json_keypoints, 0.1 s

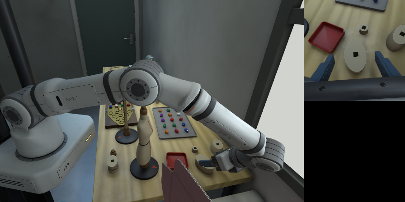R 673 95 71, -46 53 -71, 76 65 0, 80. Base. Camera 537 -408 562, -15 87 -47, 98 18 1
{"arm": {"points": [727.9, 31.3, 156.8, 635.2, 63.2, 71.5, 711.1, 127.7, 71.2]}, "base": [0.0, 0.0, 0.000]}

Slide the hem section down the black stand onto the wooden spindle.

{"arm": {"points": [722.7, 36.3, 140.8, 630.4, 69.1, 55.4, 706.3, 133.6, 56.3]}, "base": [-0.2, 0.0, 0.001]}
